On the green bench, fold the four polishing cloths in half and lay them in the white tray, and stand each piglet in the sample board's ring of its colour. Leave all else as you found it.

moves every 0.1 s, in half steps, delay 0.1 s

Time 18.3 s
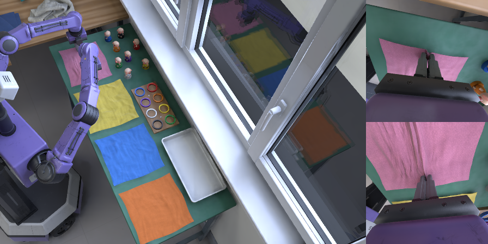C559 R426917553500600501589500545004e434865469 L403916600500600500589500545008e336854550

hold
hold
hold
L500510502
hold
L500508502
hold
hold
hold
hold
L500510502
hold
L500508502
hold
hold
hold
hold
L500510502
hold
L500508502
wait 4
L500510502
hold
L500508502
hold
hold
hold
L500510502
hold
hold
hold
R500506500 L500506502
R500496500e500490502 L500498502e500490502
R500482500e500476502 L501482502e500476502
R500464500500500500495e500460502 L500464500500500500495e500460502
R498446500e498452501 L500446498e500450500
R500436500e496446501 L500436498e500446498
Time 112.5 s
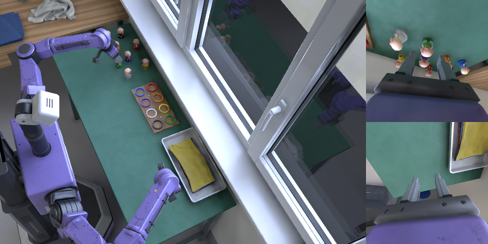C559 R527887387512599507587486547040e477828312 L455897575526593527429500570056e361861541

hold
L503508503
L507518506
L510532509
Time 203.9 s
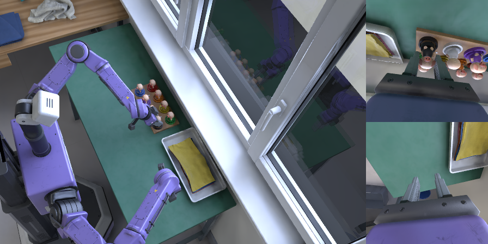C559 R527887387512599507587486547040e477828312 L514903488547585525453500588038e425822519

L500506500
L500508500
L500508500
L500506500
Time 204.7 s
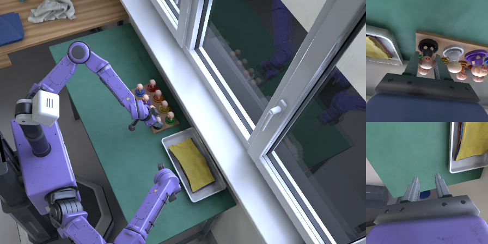C559 R527887387512599507587486547040e477828312 L514905488547585525453500588038e426823518

hold
hold
L500502500500500502510
hold
hold
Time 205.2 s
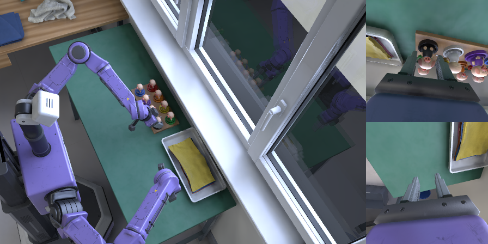C559 R527887387512599507587486547040e477828312 L514906488546585525453500588048e426823519

hold
L498500500
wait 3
L498494500
L493488496
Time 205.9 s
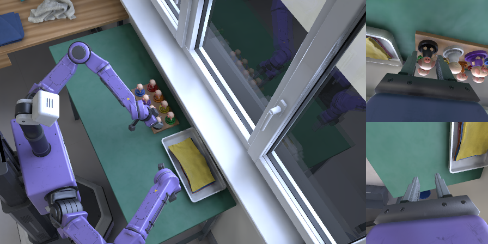C559 R527887387512599507587486547040e477828312 L514906488546585525453500588048e426823518

L487476495
L482466491
L476458488e476480504
L473452485500500500503e474480504
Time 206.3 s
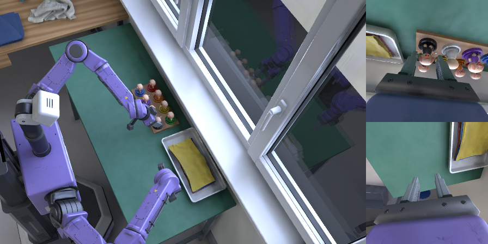C559 R527887387512599507587486547040e477828312 L511902487546585525453500588048e425821518

L471446484e470476503
R500498500500500500519 L468440482500500500515e467470500
L460436478499500504500e463468499
R500500500500500500536 L454432476498500508515e461468498
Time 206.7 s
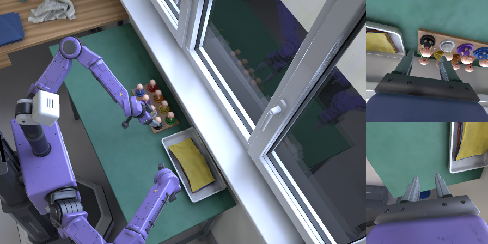C559 R527887387512599507587486547040e477828312 L506892484547585525453500588064e419817519

L447432472495500513500e461470498
R500500500500500500540 L444432469492500516510e461472498
R500500500500500500540 L442438469489500520500
R500500500500500500538 L445446472488500522505
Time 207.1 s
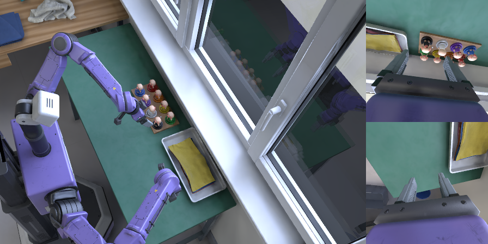C559 R527887387512599507587486547072e477828312 L497880479540589522453500588089e413812519

L456458477489500520500
L467468483492500515500
L480482489496500509500
L491492496
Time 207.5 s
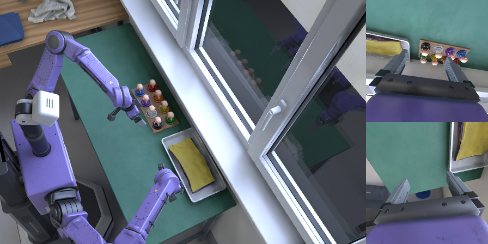C559 R527887387512599507587486547094e477828312 L490873475531594517453500588094e408809518

hold
hold
hold
hold
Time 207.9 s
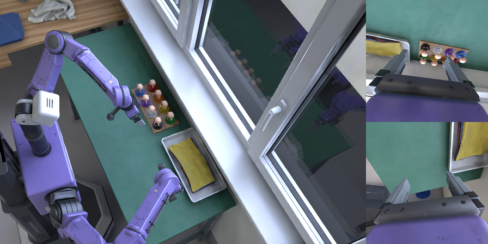C559 R527887387512599507587486547094e477828312 L489872474530594516453500588094e408808518

hold
hold
hold
hold
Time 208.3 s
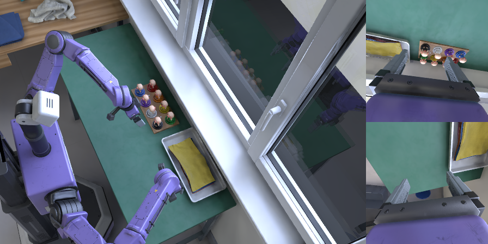C559 R527887387512599507587486547094e477828312 L489872474530594516453500588094e408808518

done
